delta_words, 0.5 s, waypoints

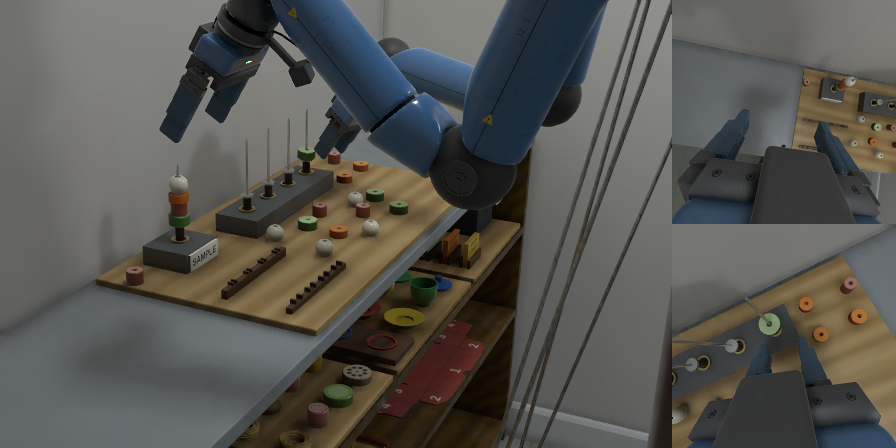R 3 548 1809, -44 82 38, 65 0 76, 40. L -168 343 1240, -46 87 21, 42 0 91, 94. Base. Camera 651, 1 36 93, 100 -2 0

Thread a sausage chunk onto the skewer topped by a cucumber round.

R right 8 down 35 away 175 cw 4 close 6 L left 1 down 1 away 1 tipaway 0 B500500500
